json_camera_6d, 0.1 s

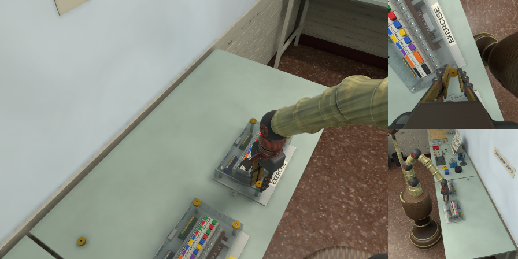R 216 175 1042, 0 67 74, 57 61 -55, 23. Base. Camera 975, 0 -67 -74
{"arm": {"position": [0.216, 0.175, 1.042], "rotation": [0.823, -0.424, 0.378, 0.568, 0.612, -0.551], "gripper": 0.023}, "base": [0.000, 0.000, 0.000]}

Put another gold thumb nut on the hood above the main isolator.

{"arm": {"position": [0.215, 0.175, 1.042], "rotation": [0.993, -0.082, 0.080, 0.115, 0.742, -0.660], "gripper": 0.014}, "base": [0.000, 0.000, 0.000]}
